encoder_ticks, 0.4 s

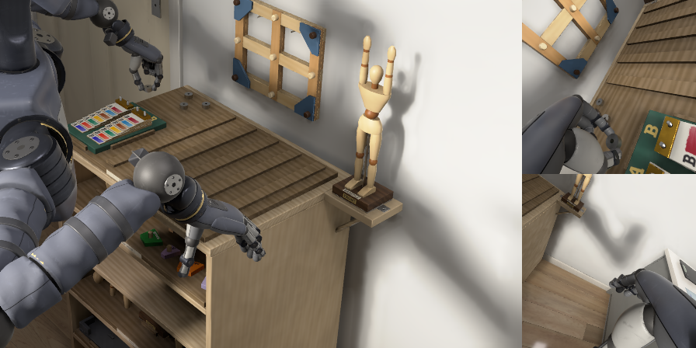R joints 108 108 -83 137 -83 74 -168, 341 -360 257, 0 0 -100, 94 34 0, 96, tips 15 -12 123, 21 106 124, 4 106 125, -13 107 122, -28 104 102. L joints 67 114 -89 101 116 -35 -34, 342 596 101, 0 1 -100, -99 12 0, 8, tips 14 -31 124, 16 -62 125, 6 -45 63, -10 -42 56, -22 -41 51. Torso joints 643. Base. Camera 126 -1453 1109, 21 82 -53, 97 -23 4
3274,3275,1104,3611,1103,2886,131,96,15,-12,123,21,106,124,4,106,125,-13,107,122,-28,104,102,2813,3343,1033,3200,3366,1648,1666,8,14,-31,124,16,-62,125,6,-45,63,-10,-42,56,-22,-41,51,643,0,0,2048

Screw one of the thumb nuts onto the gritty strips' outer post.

3275,3275,1104,3612,1104,2887,131,96,15,-12,123,21,106,124,4,106,125,-13,107,122,-28,104,102,2654,3412,1104,3332,2969,1773,2318,0,17,-45,121,18,-49,121,6,-45,63,-11,-43,55,-21,-41,51,643,0,0,2048
